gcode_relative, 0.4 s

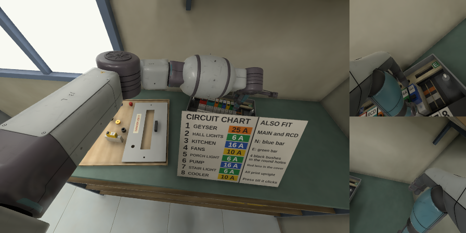R 470 -548 409, 0 0 -100, 87 -49 0, 119, tips 21 -14 152, 30 130 154, 6 130 155. L 719 -300 98, 1 0 -100, -97 25 -1, 27, tips 21 -25 153, 22 -89 155, 9 -56 79. Base. Head 3 52. Camera 196 3 624, 62 3 -79, 5 -100 0

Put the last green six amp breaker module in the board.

T2 G91 G1 X-11.9 Y98.2 Z21.2 A0.1 B0.1 C-10.2 S46.0
T2 M100 (thumb) 0.0 11.0 0.0
T2 M100 (index) -1.1 -13.4 0.1
T2 M100 (middle) 0.0 0.6 9.6
